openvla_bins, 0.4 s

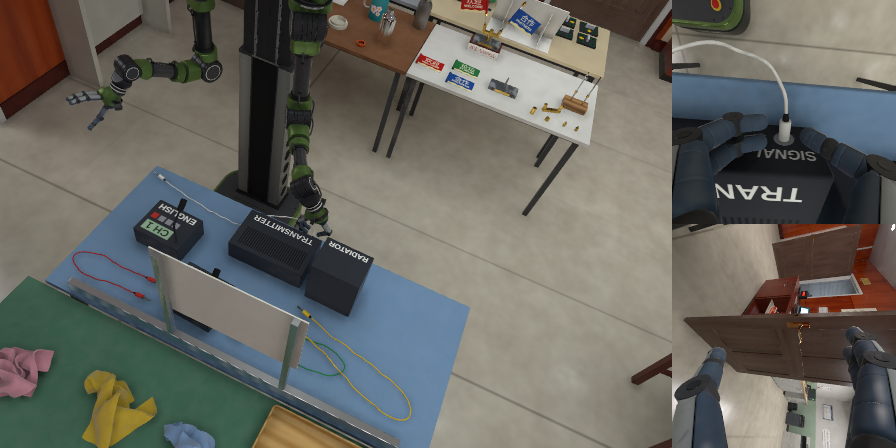R -922 -400 1835, -75 60 -28, -3 -46 -89, 126, tips 0 -75 146, 12 74 147, -12 74 147. L -91 37 1958, -17 62 77, 90 41 -13, 31, tips 0 25 130, 12 -23 130, -12 -24 130. Base. Camera 1631, 16 -60 -78

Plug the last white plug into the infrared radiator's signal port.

128 128 128 128 128 128 255 128 128 128 128 128 128 128 128 128 84 89 112 124 152 163 64 128 128 128 128 128 128 128 128 128 128 128 128
